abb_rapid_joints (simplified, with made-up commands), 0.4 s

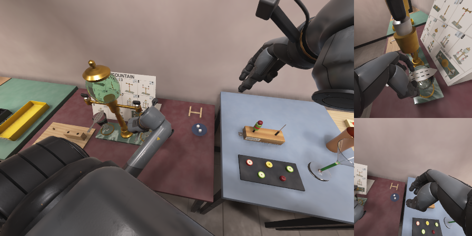R joints 85 55 -51 135 73 -87 99, 445 49 523, -4 31 -95, 100 9 -1, 24, tips 17 26 124, 25 67 125, 6 67 125, -13 41 67. L joints -16 10 -5 118 -30 -104 122, 373 417 142, 32 11 -94, 49 -87 7, 14, tips 17 -24 108, 26 -66 109, 6 -44 67, -13 -42 60. Torso joints 706. Camera 115 40 735, 53 33 -78, 53 -85 0
T_ROB_R: MoveAbsJ [84.8,54.9,-50.8,134.7,72.8,-87.4,98.8], v10, fine, tool0;
T_ROB_R: g_MoveTo 24.3;
T_ROB_R: Set_thumb [17.2,26.4,123.6];
T_ROB_R: Set_index [25.3,67.0,124.5];
T_ROB_R: Set_middle [5.6,67.5,124.9];
T_ROB_R: Set_ring [-13.1,40.5,67.0];
T_ROB_L: MoveAbsJ [-16.1,10.0,-4.6,118.2,-29.6,-104.0,122.1], v10, fine, tool0;
T_ROB_L: g_MoveTo 14.5;
T_ROB_L: Set_thumb [17.5,-24.2,108.0];
T_ROB_L: Set_index [25.7,-66.2,109.1];
T_ROB_L: Set_middle [5.6,-44.2,67.1];
T_ROB_L: Set_ring [-13.4,-42.0,59.7];
Set_torso [706.3];

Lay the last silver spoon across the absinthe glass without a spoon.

T_ROB_R: MoveAbsJ [84.8,54.8,-50.8,134.7,72.7,-87.4,98.8], v10, fine, tool0;
T_ROB_R: g_MoveTo 24.2;
T_ROB_R: Set_thumb [17.1,25.9,123.8];
T_ROB_R: Set_index [25.5,67.1,124.5];
T_ROB_R: Set_middle [5.6,67.7,125.0];
T_ROB_R: Set_ring [-13.3,40.5,66.2];
T_ROB_L: MoveAbsJ [-16.1,10.0,-4.6,118.2,-29.5,-103.9,122.1], v10, fine, tool0;
T_ROB_L: g_MoveTo 20.3;
T_ROB_L: Set_thumb [17.5,-19.6,108.0];
T_ROB_L: Set_index [25.8,-70.6,109.0];
T_ROB_L: Set_middle [5.6,-44.1,66.3];
T_ROB_L: Set_ring [-13.4,-41.9,59.8];
